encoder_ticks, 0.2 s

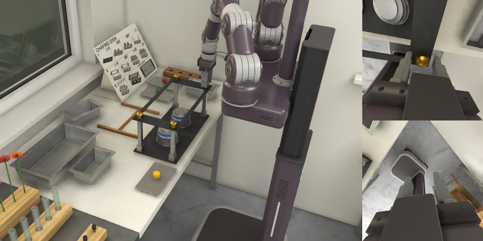R joints 72 1 47 122 -1 11 -35, 129 -405 1023, -1 0 -100, -59 -81 0, 46. L joints -57 48 19 80 0 34 57, 309 -193 975, 0 1 -100, 0 -100 -1, 46. Torso joints 844. Base. Camera -204 1395 1861, 31 -77 -55, -92 -39 4
2869,2055,2585,3433,2032,2169,1655,46,1400,2591,2260,2960,2045,2432,2698,46,844,0,0,2048

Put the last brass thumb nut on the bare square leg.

2869,2055,2585,3433,2032,2169,1655,46,1400,2587,2260,2964,2045,2432,2699,46,844,0,0,2048
